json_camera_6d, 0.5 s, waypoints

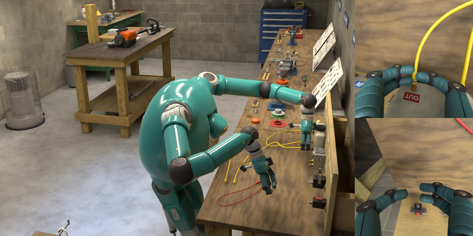R 358 278 1516, 39 91 14, 33 -28 90, 21, tips 0 -20 129, 12 18 130, -12 18 130. L 606 152 1891, -1 98 18, 31 -17 94, 2, tips 0 12 128, 12 -7 130, -12 -8 129. Base. Camera 954, -3 -92 -38
{"right": {"position": [0.358, 0.278, 1.516], "rotation": [-0.858, 0.308, 0.411, 0.331, -0.280, 0.901], "gripper": 0.021, "thumb": [0.000, -0.020, 0.129], "index": [0.012, 0.018, 0.130], "middle": [-0.012, 0.018, 0.130]}, "left": {"position": [0.606, 0.152, 1.891], "rotation": [-0.952, -0.063, 0.300, 0.306, -0.168, 0.937], "gripper": 0.002, "thumb": [0.000, 0.012, 0.128], "index": [0.012, -0.007, 0.130], "middle": [-0.012, -0.008, 0.129]}, "base": [0.000, 0.000, 0.000]}

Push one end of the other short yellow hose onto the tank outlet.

{"right": {"position": [0.358, 0.278, 1.517], "rotation": [-0.858, 0.308, 0.411, 0.331, -0.280, 0.901], "gripper": 0.021, "thumb": [0.000, -0.020, 0.129], "index": [0.012, 0.018, 0.130], "middle": [-0.012, 0.018, 0.130]}, "left": {"position": [0.612, 0.153, 1.889], "rotation": [-0.952, -0.062, 0.300, 0.306, -0.168, 0.937], "gripper": 0.000, "thumb": [0.000, 0.000, 0.121], "index": [0.012, 0.003, 0.124], "middle": [-0.012, 0.001, 0.124]}, "base": [0.000, 0.000, 0.000]}
